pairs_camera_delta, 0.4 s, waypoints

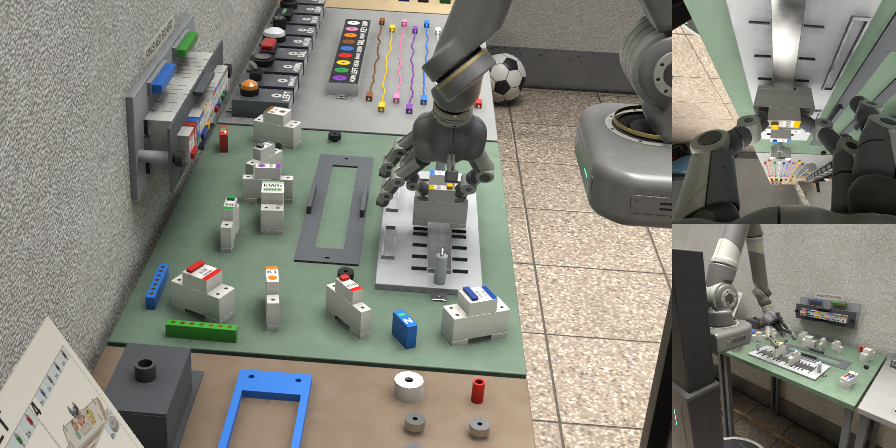R 173 -60 1751, 0 60 80, -100 -8 5, 37, tips 0 -31 175, 30 94 176, 0 29 177, -30 94 176. Camera 837, 4 -89 -45

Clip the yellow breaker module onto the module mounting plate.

position x=+1 y=+3 z=+1 rotation rx=-0.1 ry=+0.1 rz=+0.3 grip=-15 thumb thumb_x=+0 thumb_y=+31 thumb_z=-12 index index_x=+0 index_y=+0 index_z=+0 middle middle_x=+0 middle_y=-46 middle_z=-22 ring ring_x=+0 ring_y=+0 ring_z=+0
